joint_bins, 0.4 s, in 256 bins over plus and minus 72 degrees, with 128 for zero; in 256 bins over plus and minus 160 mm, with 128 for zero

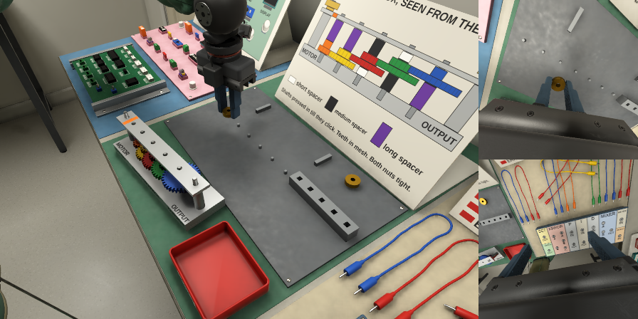R joints 135 67 -109 103 -68 108 -144, 659 -479 282, 0 0 -100, 0 -100 0, 110. L joints 117 37 -110 114 108 -79 90, 682 87 65, 0 0 -100, 32 -95 0, 25. Torso joints 483. Camera 421 -437 485, 34 63 -70, 86 -51 -4

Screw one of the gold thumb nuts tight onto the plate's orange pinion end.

128 128 128 128 128 128 128 255 137 135 125 140 132 129 160 1 127
